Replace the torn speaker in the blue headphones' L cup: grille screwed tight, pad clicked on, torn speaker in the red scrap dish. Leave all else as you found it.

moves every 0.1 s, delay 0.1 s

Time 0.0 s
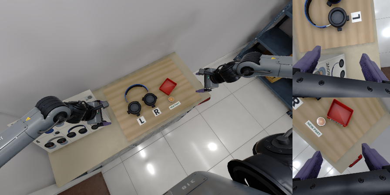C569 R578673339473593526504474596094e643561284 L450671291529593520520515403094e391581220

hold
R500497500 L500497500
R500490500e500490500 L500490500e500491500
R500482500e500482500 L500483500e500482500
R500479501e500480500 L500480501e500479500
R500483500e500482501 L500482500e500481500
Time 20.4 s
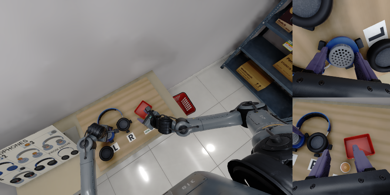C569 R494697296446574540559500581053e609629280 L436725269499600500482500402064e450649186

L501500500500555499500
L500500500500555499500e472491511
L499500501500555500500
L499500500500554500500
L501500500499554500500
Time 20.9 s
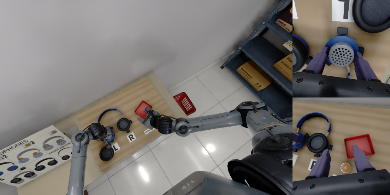C569 R494697296446574540559500581053e609629280 L436725269500600501406500467064e435645191

L500500500499554500500
L499500500500554499500
L500500499500554499500
L500500499500554500500
L500500501500554500500
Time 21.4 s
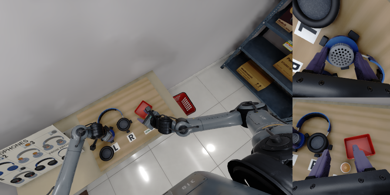C569 R494697296446574540559500581053e609629280 L436725269500600500424500565064e422638196

L500500501500554500500
L500499500500554500500
L500499500500554500500
L500500500500554500500
L500500500500554500500
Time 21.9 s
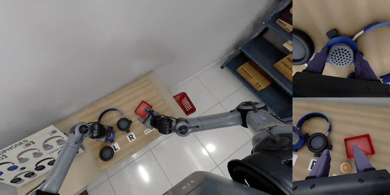C569 R494697296446574540559500581053e609629280 L436725269500600500517500598064e413631202

L500500500500555500500
L500500500500555500500
L501500500500554500500
L500500500500554500500
L500499501500554500500
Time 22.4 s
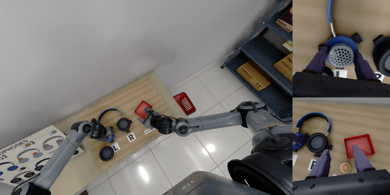C569 R494697296446574540559500581053e609629280 L436725269500600500594500534064e408623208

L500499500500550500500
L500500500500531500500
L500500500499511500500
L500500500
L500500501500500500460
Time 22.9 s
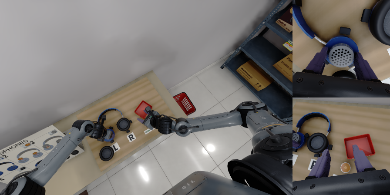C569 R494697296446574540559500581053e609629280 L436725269500600500597500476064e405618213

L500500500500500500460
L500500500500500500460
hold
L500500500500499500490
L500500500500499500490
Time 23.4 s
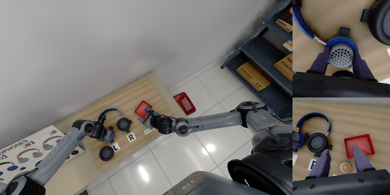C569 R494697296446574540559500581053e609629280 L436725269500600500597500476055e405618213

L500500500500500500490
hold
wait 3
L500500500500477500500
L500500500500454500500
L500500500500446500500
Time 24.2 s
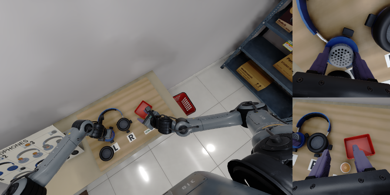C569 R494697296446574540559500581053e609629280 L436725269500600499600500500055e406619212

L500500500500445500500
L500500500500445500500
L500500500500446500500
L500500500500446500500
L500500500500445500500
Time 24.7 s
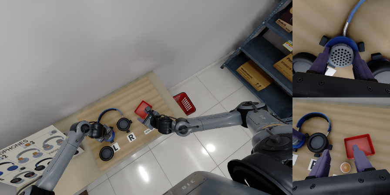C569 R494697296446574540559500581053e609629280 L436725269500600500551500586055e410627206

L501500500500445500500
L500500501500445500500
L500500501500446500500
L501500501500446500500
L501500500500445500500
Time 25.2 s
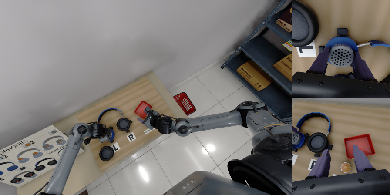C569 R494697296446574539559500581053e609629280 L436725269501600500442500581055e418635199

L500500500500445500500e521515489
L500500500500446500500
L500500500500446500500
L500500500500446500500
L500500501500446500500
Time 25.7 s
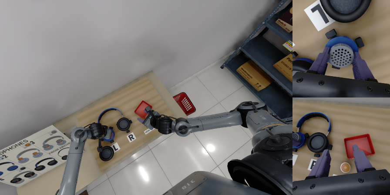C569 R494697296446574540559500581053e609629280 L436725269500600501400500501055e427641194

L500500501500446500500
L500500500500445500500
L500500500500445500500
L500500500500446500500
L499500500500446500500
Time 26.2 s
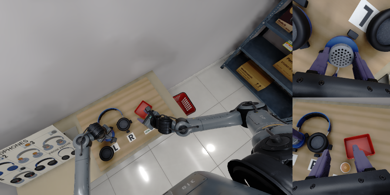C569 R494697296446574540559500581053e609629280 L436725269500600500449500414055e443648188

L500500500500450500500
L500498500500469500500
L500496500
L499495500
L500495500
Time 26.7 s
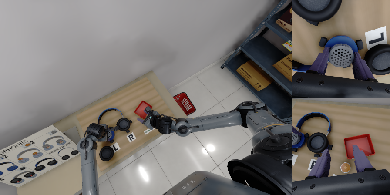C569 R494697296446574540559500581053e609629280 L436724269500600500506500400055e452650186

hold
L500499500
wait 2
L496487497
R498500499 L489475490
R489503495500498500500 L477480478
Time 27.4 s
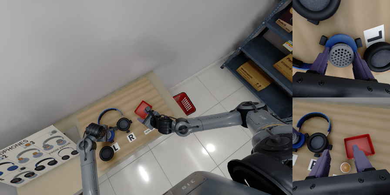C569 R494697296446574540559500581053e609629280 L434719268500600500505500400055e457650184

R477507490500496501500 L465491468
R464511485501493501500 L459494463e506501491
R456513481501491501500 L459494464
R453513481501491501500 L460495465
R454513480500491501500 L462496466
